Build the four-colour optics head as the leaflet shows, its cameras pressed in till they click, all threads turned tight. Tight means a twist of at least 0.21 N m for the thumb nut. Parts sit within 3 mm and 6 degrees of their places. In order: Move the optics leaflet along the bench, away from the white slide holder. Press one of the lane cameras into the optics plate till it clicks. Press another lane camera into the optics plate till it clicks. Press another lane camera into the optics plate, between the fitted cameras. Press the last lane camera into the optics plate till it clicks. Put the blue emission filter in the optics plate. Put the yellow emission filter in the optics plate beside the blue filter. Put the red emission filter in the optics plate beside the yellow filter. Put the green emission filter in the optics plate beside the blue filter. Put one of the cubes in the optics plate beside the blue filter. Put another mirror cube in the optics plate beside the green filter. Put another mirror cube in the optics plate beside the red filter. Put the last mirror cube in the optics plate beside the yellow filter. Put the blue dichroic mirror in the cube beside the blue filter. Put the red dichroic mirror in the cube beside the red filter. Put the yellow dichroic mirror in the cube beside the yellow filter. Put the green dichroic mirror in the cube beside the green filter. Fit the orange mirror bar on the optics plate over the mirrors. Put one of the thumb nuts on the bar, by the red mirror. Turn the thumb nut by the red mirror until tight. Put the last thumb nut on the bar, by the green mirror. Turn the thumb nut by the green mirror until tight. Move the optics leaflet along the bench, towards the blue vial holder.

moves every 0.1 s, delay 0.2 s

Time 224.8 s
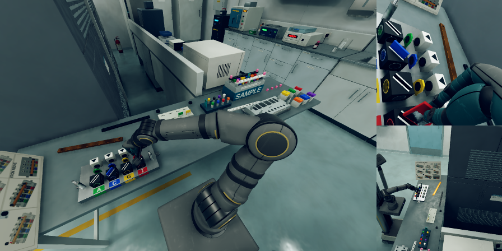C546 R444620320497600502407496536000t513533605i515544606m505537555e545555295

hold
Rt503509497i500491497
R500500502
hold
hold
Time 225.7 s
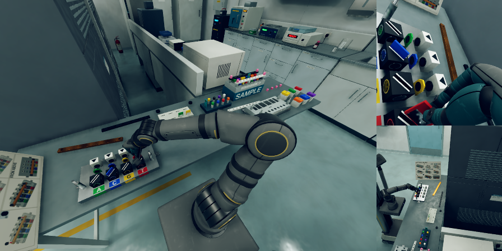C546 R444620320497600501407496536000t514532605i514544606m505537555e545555295

R501503499502495500500
R500503499
R500504500
R500504500
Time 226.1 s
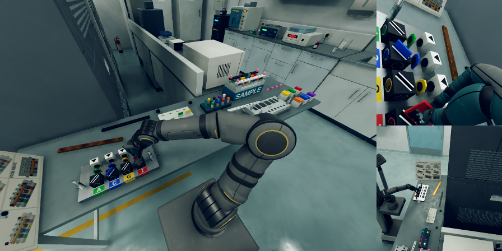C546 R444620320497600503405496532000t514532605i514544606m505537555e546556296

R501504501
R500504501
R500505501
R500505500
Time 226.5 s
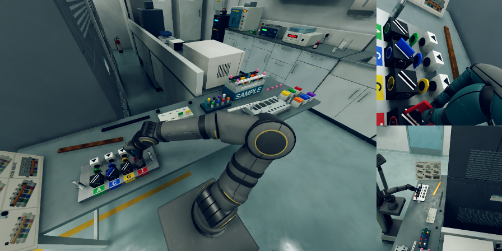C546 R444622320497600503405496531000t514532605i514544606m505537555e546556296

R501506500
R501506501
R500506501t501510496i501492497
R500506501
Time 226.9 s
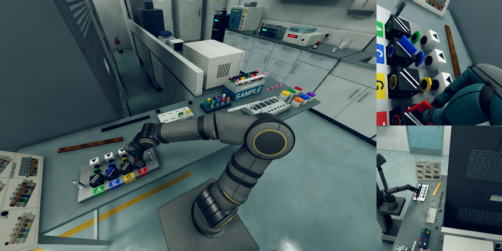C546 R444624320497600503405496531000t514532605i514544606m505537555e545555296

R500506500
R500507501
R500507501i501495498
R500506501
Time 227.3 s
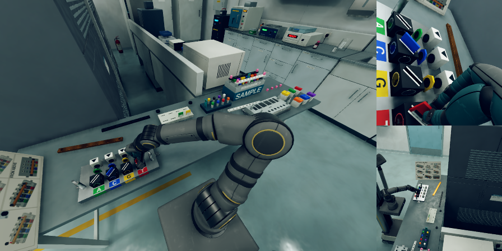C546 R444626320497600503405496531000t513531605i514542605m505537555e544555296

R501506500
R501506500
R500505501
R500503501
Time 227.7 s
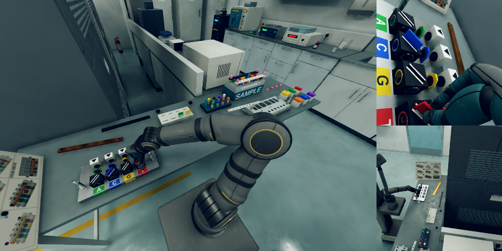C546 R444628320497600503405496531000t513531605i514542605m505537555e543554295

hold
hold
Rt500506498i500497499
R500500501t500500501i500501500
Rt500499500
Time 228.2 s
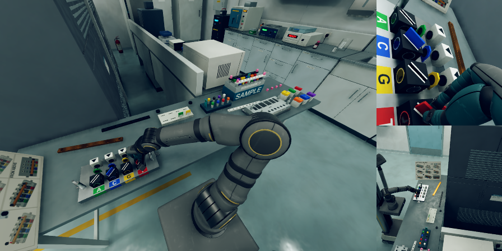C546 R444629320497600503405496531000t513531605i514542605m505537555e542554295

Rt500499500i500502501
Rt500499499i499503501
Rt500498499i499504501
Rt500492499i498513500m500500503
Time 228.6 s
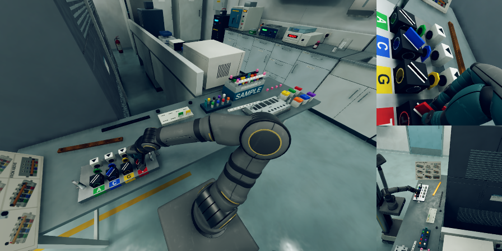C546 R444629320497600503405496531000t513528605i514543606m505537555e542554295

Rt500494500i499510500m500500505
Rt500497500i499507499m500500505
Rt500502500i500502499m500500502
R501493501t500503500m500500502
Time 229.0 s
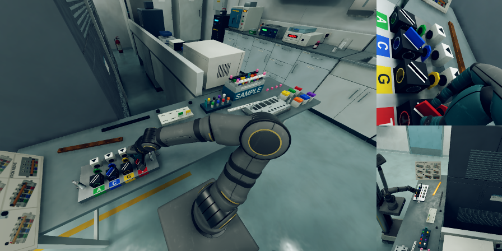C546 R444629320497600503405496531009t513523605i513553606m505537559e542554295

R501483501m500500502
R503473508500502500500
R505467519500506501500
R510469535499509501500m500500501
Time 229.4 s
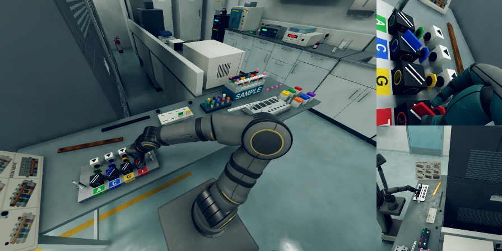C546 R445623321497600503405496532007t513525605i513553605m505537561e545555296

R514476549499511501500i500501500
R517484560500513500500t500499500
R518491565500514500500
R519495567501514500500
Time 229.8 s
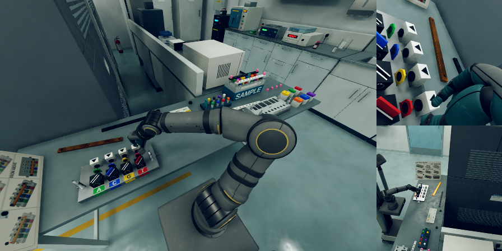C546 R448616334496600503410495542007t513525605i513553605m505537562e547557297

R520498567501514501500
R523499567501513501500
R526499566501514501500
R530500564501514501500
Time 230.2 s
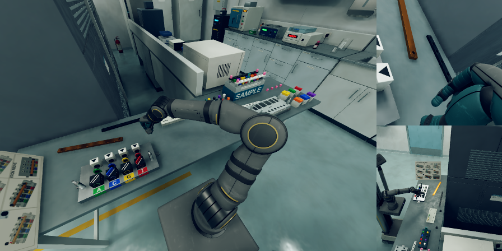C546 R455614359496600503418494558008t513525605i513554605m505537562e545557301

R533500562501514501500
R537500559501514501500
R541500557501514500500
R545501554501514500500
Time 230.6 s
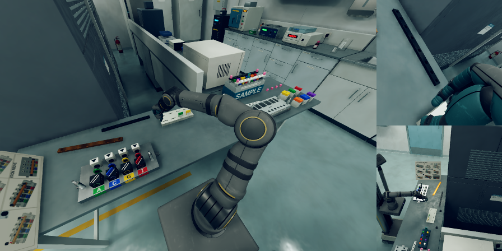C546 R464614377495600504427493568008t513525605i513554605m505537562e545560306

R548501551501513500500
R550502549501513501500
R550504548501514501500
R550508547501514500500
